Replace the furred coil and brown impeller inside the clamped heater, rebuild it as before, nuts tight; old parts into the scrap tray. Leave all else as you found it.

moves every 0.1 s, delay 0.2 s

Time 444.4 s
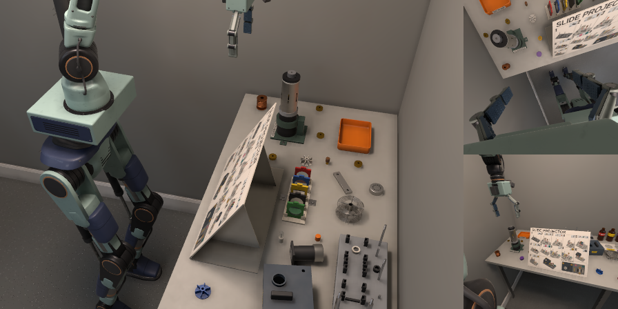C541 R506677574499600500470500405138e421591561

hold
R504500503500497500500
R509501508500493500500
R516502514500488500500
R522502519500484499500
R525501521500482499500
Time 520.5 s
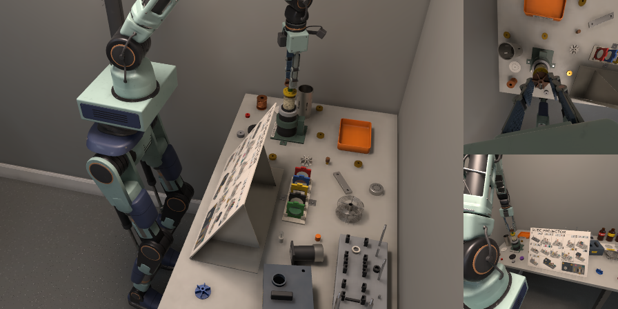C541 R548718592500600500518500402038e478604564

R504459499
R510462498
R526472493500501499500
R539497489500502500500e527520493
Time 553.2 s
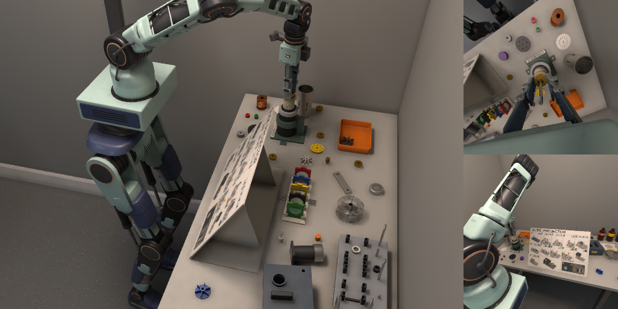C541 R548730592500600499548501588029e491624537

R500500499500547500500
R500499500500557501500
R500499501500559501500e495487517
R501500500500558500500
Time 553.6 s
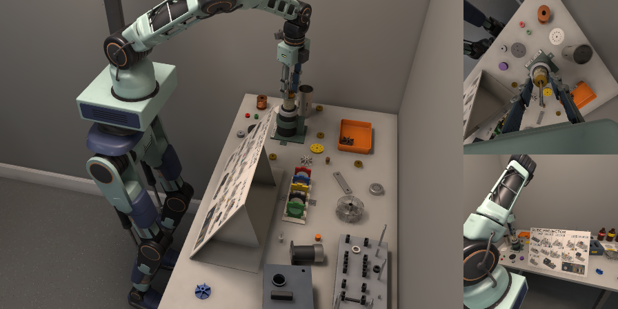C541 R548731592500600500576500565043e490621540

R500500499500558500500
R499500500500559500500
R500500500501557500500
R500500500501559501500e496492516
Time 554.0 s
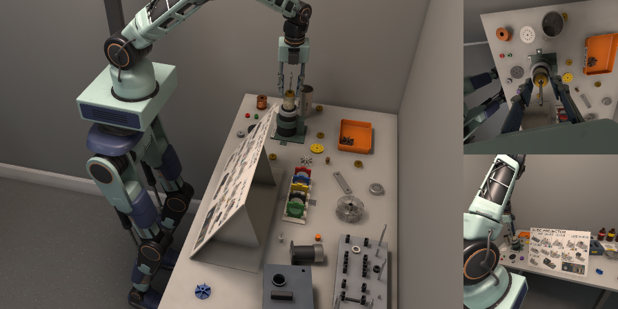C541 R548731592500600500598500480043e487615549

R500499500500558501500
R500500500500559500500
R500499501500559500500
R500500500500559501500
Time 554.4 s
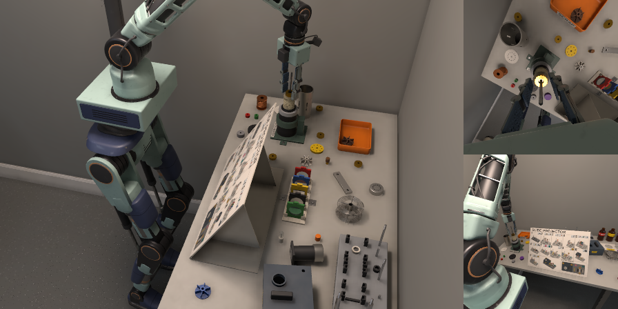C541 R548731592500600500547500412043e485611557

R500500500500559501500e497496515
R500500500500559500500
R500499500500558500500
R500500500500559500500
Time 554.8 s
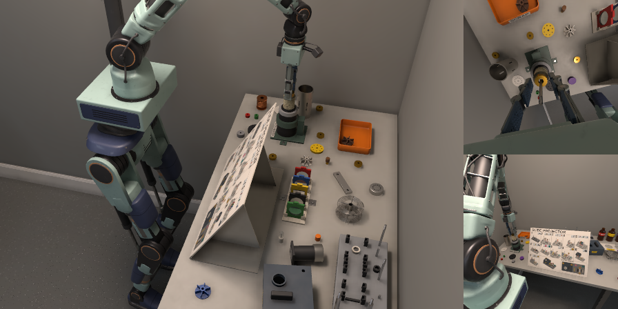C541 R548730592500600500460500408043e484608565

R500500500500558500500
R500500500500558500500
R500500500500558500500
R500500500500558500500e497499513
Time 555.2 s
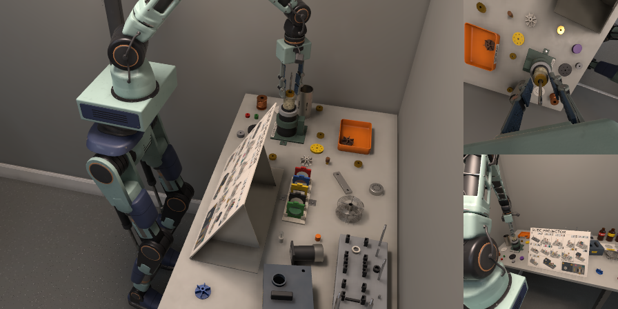C541 R548730592500600500401500485043e481607575

R500499500500553500500
R500500500500534500500
R500500500
R500500500500502500500
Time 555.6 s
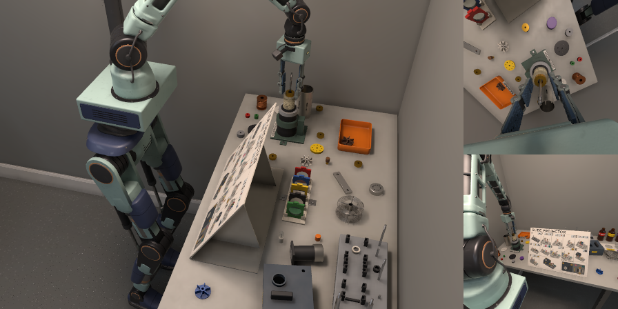C541 R548730592500600500421500561043e480606580

R499500500500500500500
hold
R500500500500499500460
R501500500500500500460
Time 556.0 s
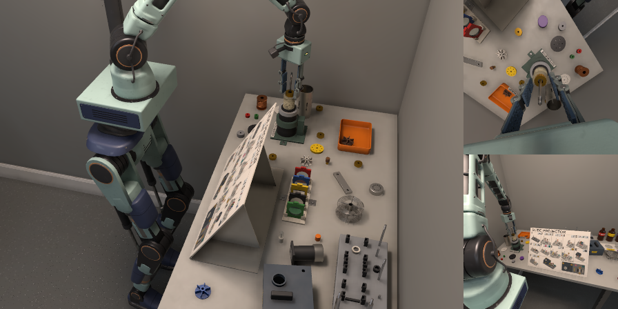C541 R548730592500600500424500565043e480606580

R500500500500500500460
R500500500500500500466
hold
hold
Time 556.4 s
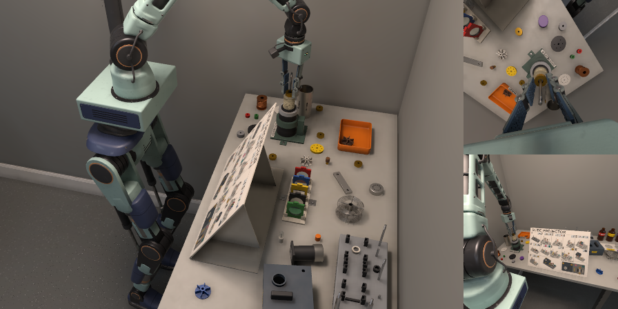C541 R548730592500600500424500565029e480606580

R499500500500496500500
R499500500500475500500
R499500500500453500500
R499500500500442500500
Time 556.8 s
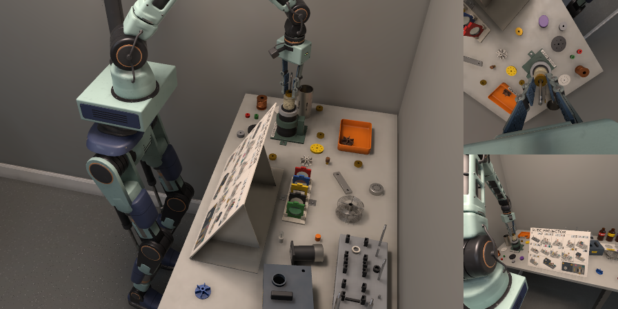C541 R548730592500600500422500563028e480606580

R499500500500441500500
R499500500500441500500
R500500500500441500500
R500500500500441500500e504503480
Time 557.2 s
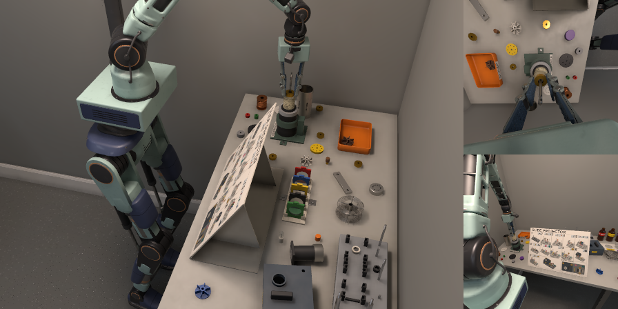C541 R548730592500600500401500489028e481607574

R500500500500441499500
R500500500500442500500
R500500500500440500500
R500500500500442500500
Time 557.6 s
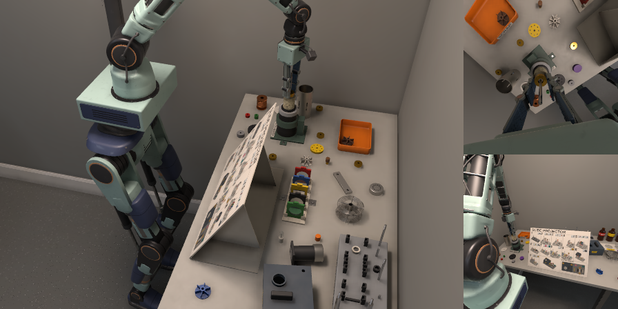C541 R548730592500600500445500416028e483608566

R500500501500442499500e505507480
R500500501500442499500
R500500501500440500500
R500500501500442500500
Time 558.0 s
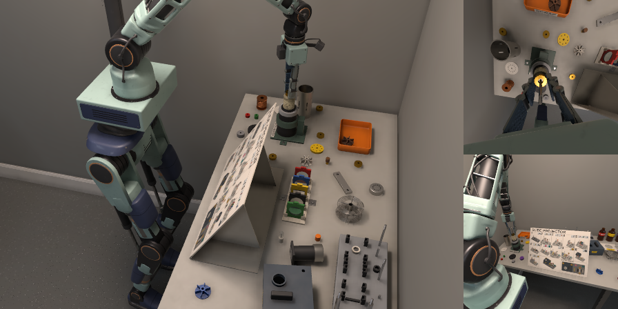C541 R548730592500600500531500405028e485610558

R500500501500442499500
R500500501500442499500e505512480
R500500501500441499500
R500500501500442499500
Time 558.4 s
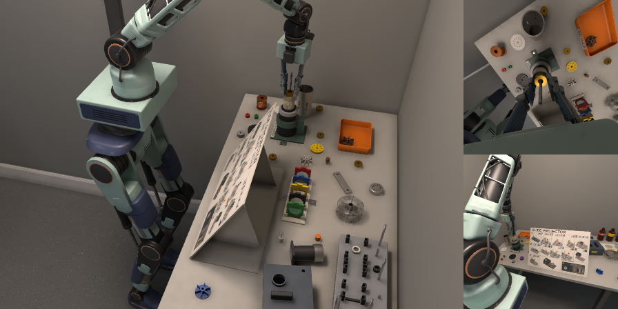C541 R548730592500600500594500465028e487614550

R500500501501442499500
R500500500501441499500
R500500500501445499500e504515481
R500500500501466499500
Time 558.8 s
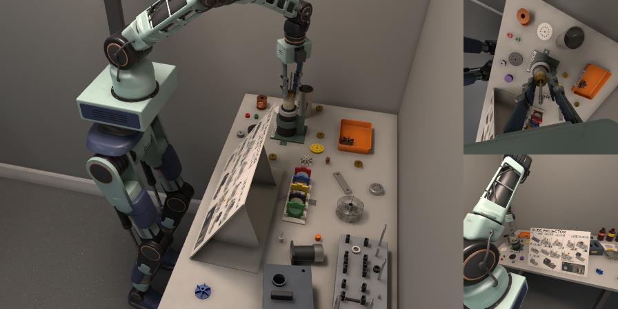C541 R548730592499600499580501561028e490621540

hold
hold
R500500500501500500500
hold
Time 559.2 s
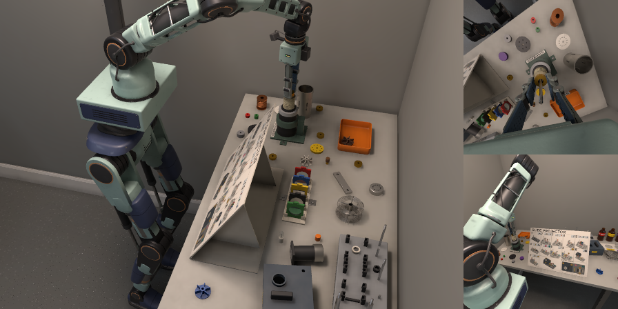C541 R548730592500600500548500588028e491624537

hold
R500501500500500500515
R500501500500504500500
R499501500501525500500
R499500500501547500500
R500500500500556500500e495487515
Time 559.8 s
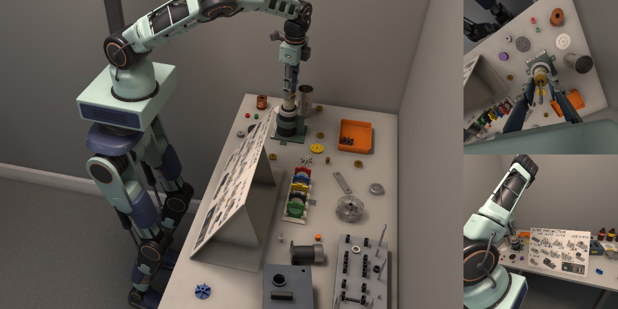C541 R548730592500600499550501586035e491624538

R500500501500558501500
R500500500500559501500
R500499500500559500500
R500499500500558500500
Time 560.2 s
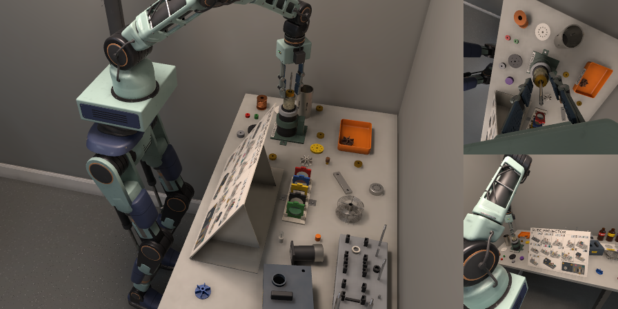C541 R548730592500600500597500526044e489618544

R500500500500558500500
R500500501501558500500e496492516
R500500501501559501500
R500500500500558501500
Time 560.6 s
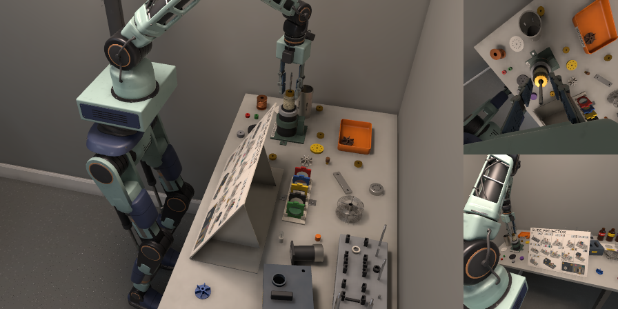C541 R548730592500600500580500441044e486613553

R500499500500559501500
R500499500500558500500
R500500499500558500500
R499500500500558500500e497496515
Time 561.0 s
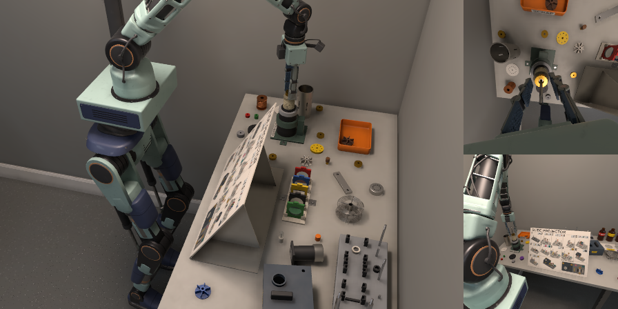C541 R548730592500600500492500400044e484609563

R500500500500558500500
R500500500500558500500
R500500501500559500500
R500499500500559500500
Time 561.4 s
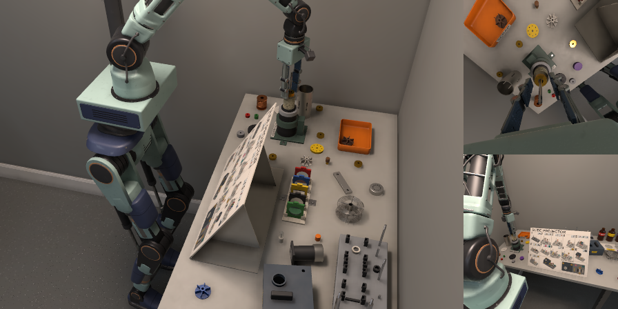C541 R548730592500600500425500434044e482607568

R500499500500559500500
R500500500500559500500
R500501500500555500500
R500500500500533500500
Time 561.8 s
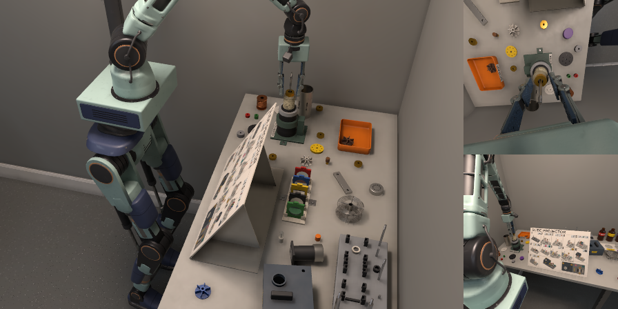C541 R548730592500600500402500518044e481606576

R500500500500511500500
hold
hold
R499500500500499500460
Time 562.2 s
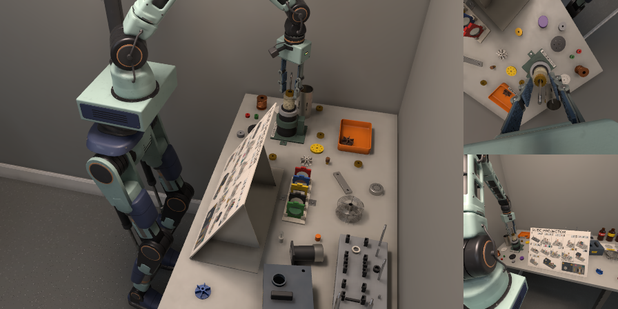C541 R548730592500600500424500565044e480606581

R499500500500499500460
R500500500500500500460
R500500500500500500463
hold
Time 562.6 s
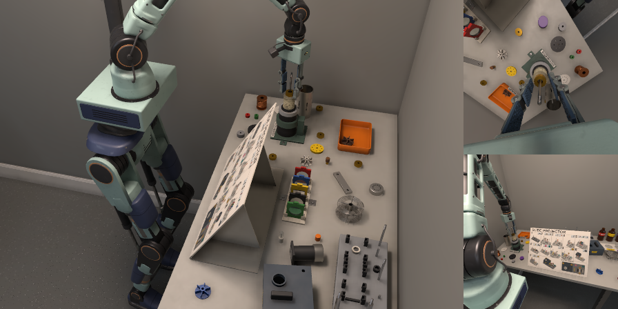C541 R548730592500600500424500565037e480606581

hold
R499500501500496500500
R499500501500475500500e503500489
R500500501500453501500
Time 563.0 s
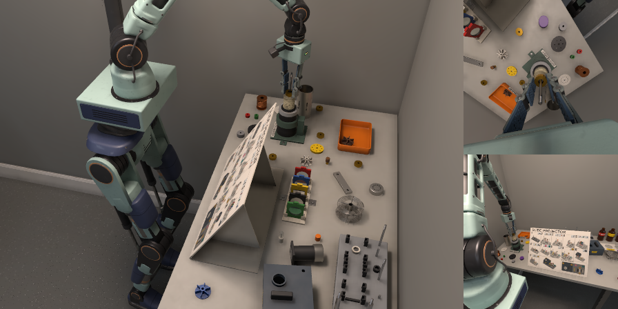C541 R548730592500600500423501564028e480606581

R500500501500444500500
R499499501500441500500
R500499501500441500500
R500499501500441500500
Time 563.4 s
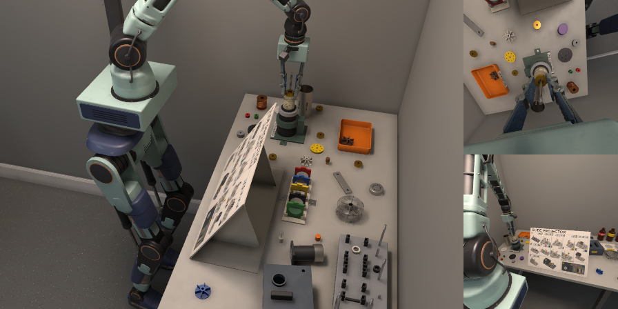C541 R548730592500600499401500512028e481606575

R500499500500442500500
R500499500500442500500
R500499500500441500500e504505478
R500499500500440500500
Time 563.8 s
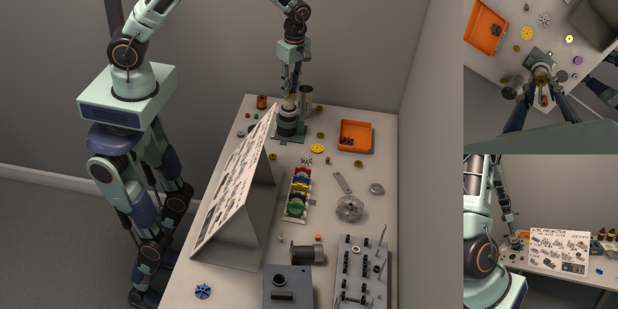C541 R548730592500600499437500423028e483607567

R500498500500442500500
R500498500500442500500
R500498500500442500500
R500498500500441500500
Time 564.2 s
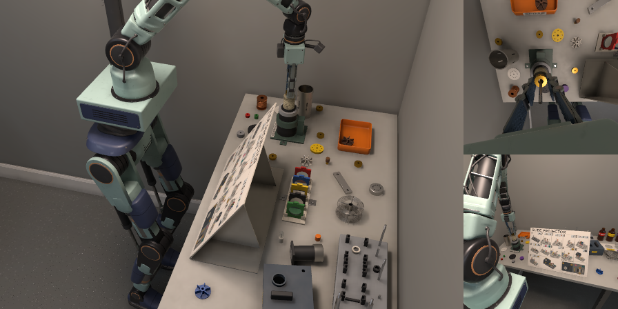C541 R548730592500600500511500401028e484609560

R500498500500441500500
R500498500500442499500e504510479
R500498500500442499500
R500497500500441499500
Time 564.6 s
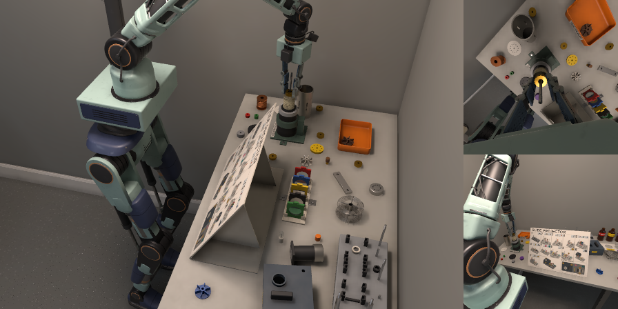C541 R548730592500600500589500455028e487614550

R500497500500441499500
R500497500500441499500
R500497500500441499500e504515480
R500498500500446499500
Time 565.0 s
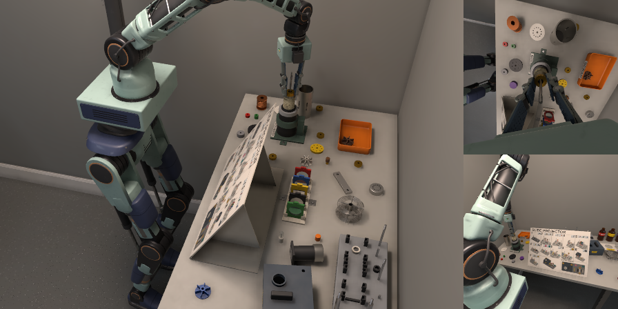C541 R548730592499600500595501531028e488618544

R500501499500466500500
R499501500500489500500
hold
R500500500500500500500
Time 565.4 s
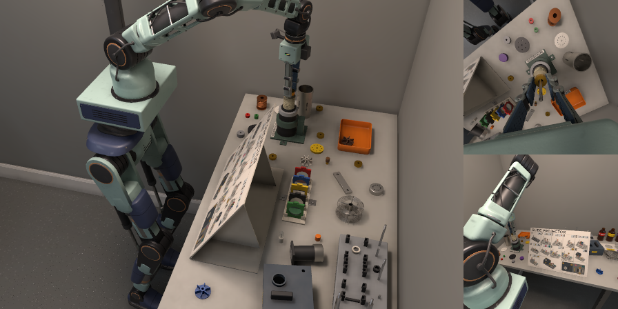C541 R549729592500600500549500587028e490623537

hold
hold
R499496500500501500500
R499490500500504500500
